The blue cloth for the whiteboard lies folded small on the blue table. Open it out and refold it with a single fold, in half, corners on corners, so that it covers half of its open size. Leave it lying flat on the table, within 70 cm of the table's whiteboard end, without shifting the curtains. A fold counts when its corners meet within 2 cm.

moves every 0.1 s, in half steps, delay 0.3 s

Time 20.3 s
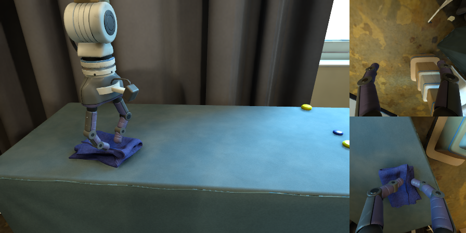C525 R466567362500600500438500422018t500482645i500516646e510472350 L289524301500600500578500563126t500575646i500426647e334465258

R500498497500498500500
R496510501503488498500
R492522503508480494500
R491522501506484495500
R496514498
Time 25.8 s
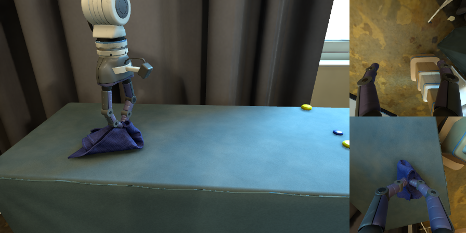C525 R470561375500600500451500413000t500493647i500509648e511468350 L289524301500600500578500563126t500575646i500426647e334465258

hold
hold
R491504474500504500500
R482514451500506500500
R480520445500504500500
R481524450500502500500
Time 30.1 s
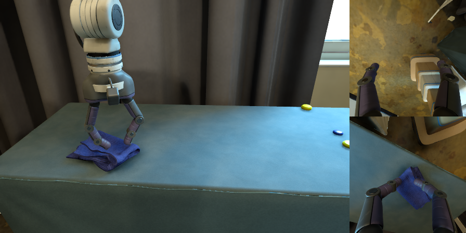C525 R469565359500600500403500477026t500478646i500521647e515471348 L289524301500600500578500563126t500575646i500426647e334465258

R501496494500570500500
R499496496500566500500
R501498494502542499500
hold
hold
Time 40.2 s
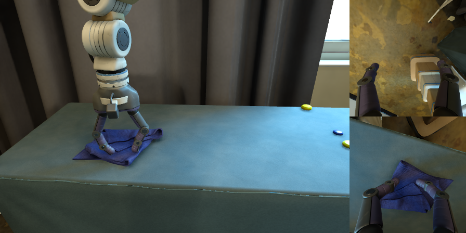C525 R470574367500600500401500490037t500473646i500527647e511475350 L289524301500600500578500563126t500575646i500426647e334465258

R497498534
R496496535500500500500
R496496535
R496496535
R496496535
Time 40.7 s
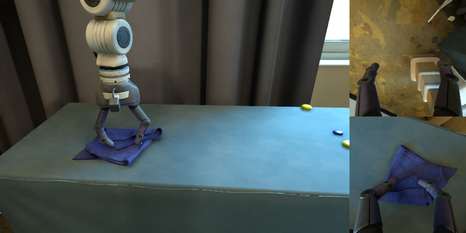C525 R469574376500600500401500490047t500467646i500531647e507474351 L289524301500600500578500563126t500575646i500426647e334465258

R496496535
R496496535
R497496537506500501500
R497496534511500502500
R496496532516500501500
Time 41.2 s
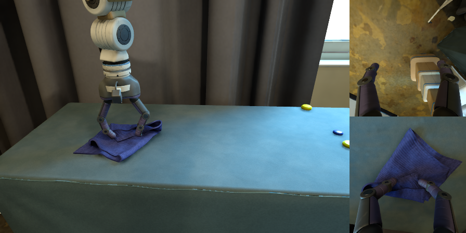C525 R468574386500600499400500490047t500467646i500531647e501475353 L289524301500600500578500563126t500575646i500426647e334465258

R496496532518500502500
R497496534520500500500
R497496534520500500500
R496496532521500502500
R496496532520500503500
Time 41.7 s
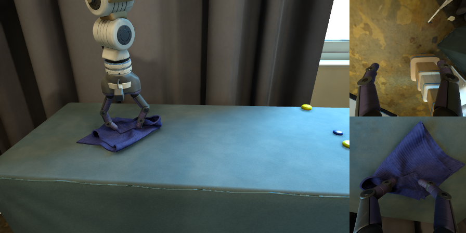C525 R467574396499599511401500490047t500467646i500531647e498475354 L289524301500600500578500563126t500575646i500426647e334465258

R496498532520500503500
R496496532518500502500
R498488528517500500500
R496478522516502501500
R493464507507504503500
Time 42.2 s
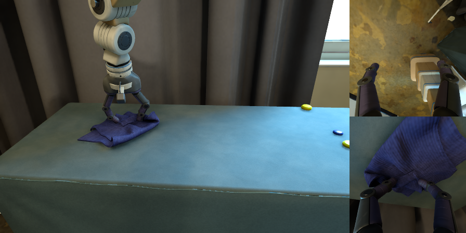C525 R466574407497596528401500490047t500467646i500531647e499476353 L289524301500600500578500563126t500575646i500426647e334465258

R488456487495508504500
R477462458480520502500e474478509
R465472434468530503500
R459478423461534504500
R461482422461532504500
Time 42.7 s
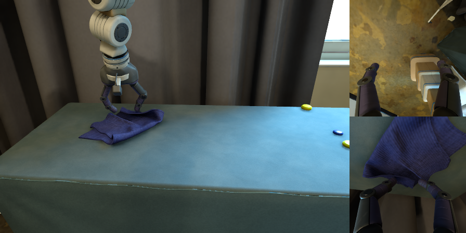C525 R463567409497595532400498495047t500467646i500531647e501474353 L289524301500600500578500563126t500575646i500426647e334465258

R477486450474520501500
R491492477
hold
hold
R500500510514476505500t500506500i500494500
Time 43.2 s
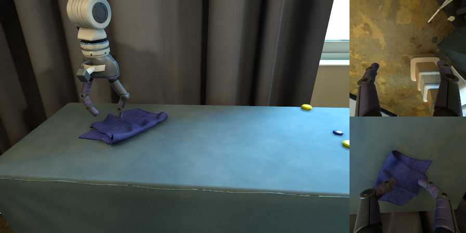C525 R455563393499600506402498519047t500467646i500531647e493472355 L289524301500600500578500563126t500575646i500426647e334465258

R499504526527452510500t500511500
R501506532531442512500i500494500
R502504533533440511500t500505500i500494500
R502504533533440511500t500502500i500495499
R501506532534440513500t500511496i500483494
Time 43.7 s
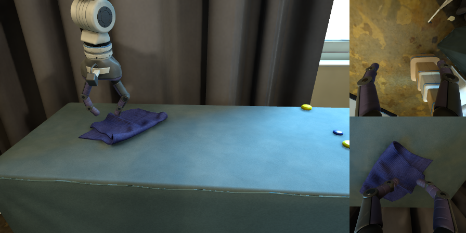C525 R455565397492598516400492496035t500475646i500527647e497472354 L289524301500600500578500563126t500575646i500426647e334465258

R502506533534440513500t500505499i500493498
R500504534534440513500t500498501i500502501
R501506536534438513500
R502506533531442512500
R502500520521464509500
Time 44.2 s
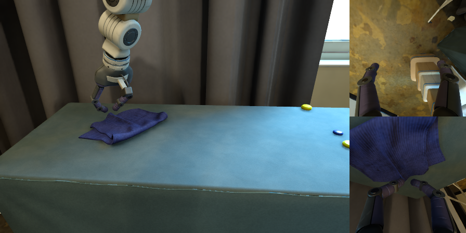C525 R454567407468589533418492443013t500484644i500514644e510474350 L289524301500600500578500563126t500575646i500426647e334465258

R501496504
R500496497503498500500
hold
hold
R497516500492500489500e460502516
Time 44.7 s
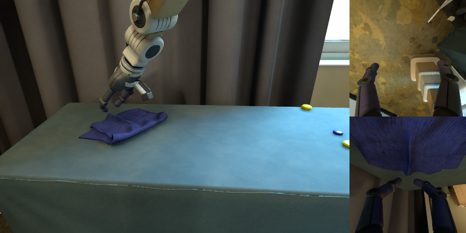C525 R454568413451580535442500418025t500479646i500521646e512478349 L289524301500600500578500563126t500575646i500426647e334465258

R494534502486500481500e432506525
R494528505489500485500e440514519
R499516498
R501508494
hold
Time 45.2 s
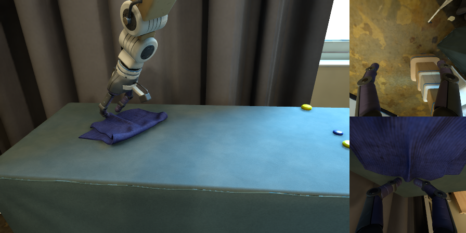C525 R453573414458586529443500418025t500479646i500521646e505478351 L289524301500600500578500563126t500575646i500426647e334465258

R500496497
hold
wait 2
R500494497
hold
hold
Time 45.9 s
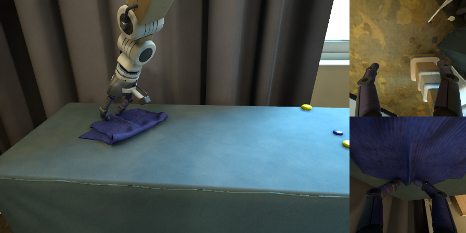C525 R454575414459586529442500418025t500479646i500521646e502480352 L289524301500600500578500563126t500575646i500426647e334465258

hold
Rt500505500i500496500
hold
Rt500505500i500496500
Rt500505500i500496500
Rt500505500i500496500
Rt500505500i500496500
Rt500505500i500495500
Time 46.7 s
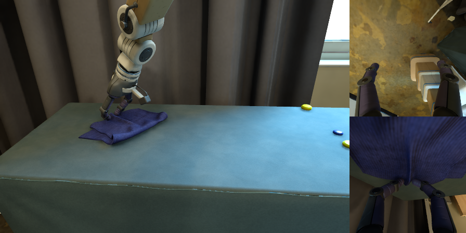C525 R454575414459586529442500418016t500484646i500517646e503480352 L289524301500600500578500563126t500575646i500426647e334465258

Rt500505500i500495500
Rt500505500i500495500
Rt500505500i500495500
Rt500506500i500494500
Rt500507499i500493499
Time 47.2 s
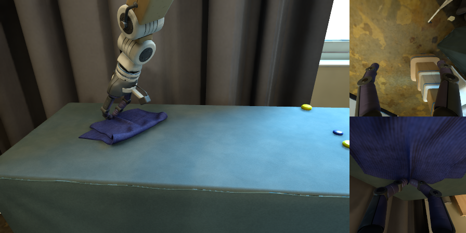C525 R454575414459586529442500418002t500492646i500511647e503480352 L289524301500600500578500563126t500575646i500426647e334465258

Rt500509496i500488495
Rt500522487i500469482
Rt500533478i500455468
Rt500536475i500452462
hold
Rt500535475
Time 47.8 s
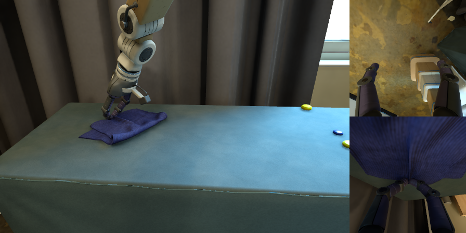C525 R454575414459586529442500418000t500494647i500511648e503480352 L289524301500600500578500563126t500575646i500426647e334465258

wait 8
R500490497
R502478499
R503470500
R503468500
R503474500
hold
hold
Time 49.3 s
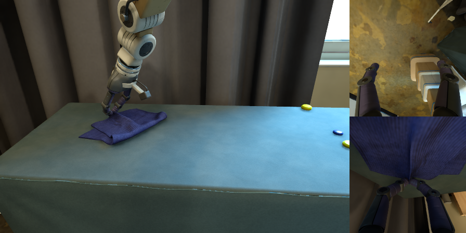C525 R454571414459586529442500418000t500495647i500511648e504478352 L289524301500600500578500563126t500575646i500426647e334465258

hold
R503490493
R514466482499498498500
R529442472498496497500
R539434462496494495500
R544438458496496495500
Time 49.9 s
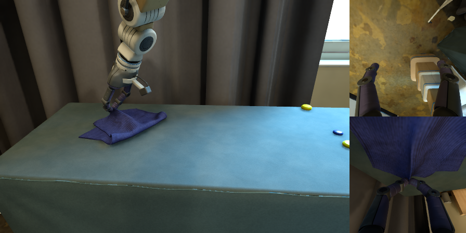C525 R455569414459586529442500418000t500495647i500511648e505476352 L289524301500600500578500563126t500575646i500426647e334465258

R547448456495498494500
R553454450494500492500
R555464446495500494500
R559474445495498494500
R559484445
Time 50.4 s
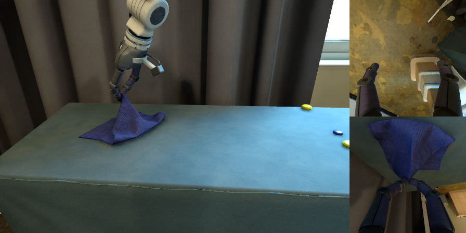C525 R465554405462589526445500417000t500495647i500511648e520467346 L289524301500600500578500563126t500575646i500426647e334465258

R561492444498500497500
R560502442496500498500
R558512444495500496500
R559522445496500495500e530510456
R554532449
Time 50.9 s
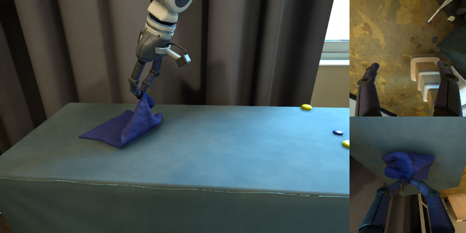C525 R481549391466591523445501416000t500495647i500511648e535465333 L289524301500600500578500563126t500575646i500426647e334465258

R549542452498500497500
R546548457496500495500
R540550466498498497500
R535548473499494498500
R532544479499492498500
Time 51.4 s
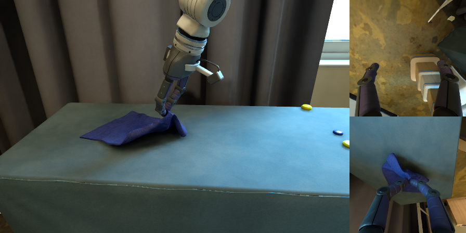C525 R496557378469593521445500416000t500495647i500511648e544467322 L289524301500600500578500563126t500575646i500426647e333465258

R533538484499494496500
R534528485500496497500
R534518485
R525508490
R509500496500500500500
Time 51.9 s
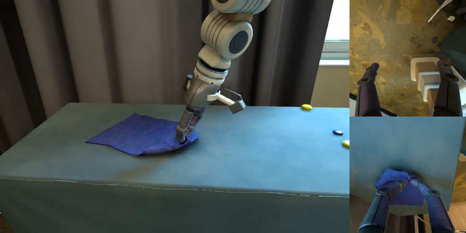C525 R505570372470594517449500414000t500495647i500511648e545467321 L289524301500600500578500563126t500575646i500426647e333465258

hold
hold
hold
Rt500531478i500455467
Rt500514489i500474484
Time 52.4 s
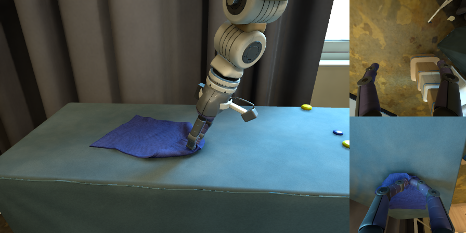C525 R510573370470594517450500414000t500495647i500511648e545467320 L289524301500600500578500563126t500575646i500426647e333465258

Rt500493497i500499496
Rt500486499i500510499
Rt500486501i500513501
Ri500511502
Rt500497501i500504501
hold
R499484498t500501500
